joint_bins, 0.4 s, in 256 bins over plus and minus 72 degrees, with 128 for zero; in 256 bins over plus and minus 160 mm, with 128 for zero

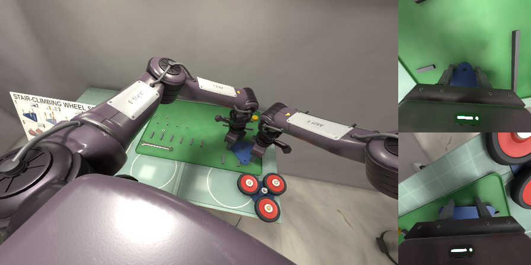R joints 87 -2 -127 57 -56 16 68, 547 -13 816, 0 0 -100, -100 4 0, 50. L joints 83 15 -115 64 -63 5 50, 551 105 816, 0 0 -100, 100 -5 0, 52. Torso joints 773. Base. Head 30 54. Camera 121 37 1474, 50 29 -81, 50 -87 0

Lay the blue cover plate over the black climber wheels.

128 127 128 127 128 128 128 116 128 128 128 128 128 128 128 117 128 128 128 128 128 128
